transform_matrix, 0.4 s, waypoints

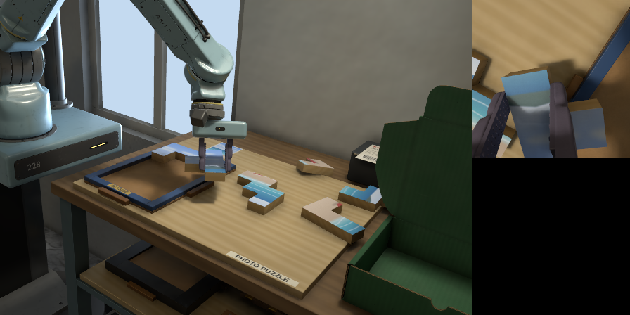R 564 85 91, 25 -29 -92, -75 -66 0, 38. Base. Camera 1070 -578 456, -51 77 -38, 82 57 8
matrix: 0.609 -0.753 0.249 0.564 -0.696 -0.658 -0.288 0.085 0.380 0.002 -0.925 0.091; gripper: 0.038
base: 0.000 0.000 0.000

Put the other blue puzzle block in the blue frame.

matrix: 0.146 -0.988 0.051 0.492 -0.913 -0.154 -0.378 0.122 0.382 0.009 -0.924 0.085; gripper: 0.028
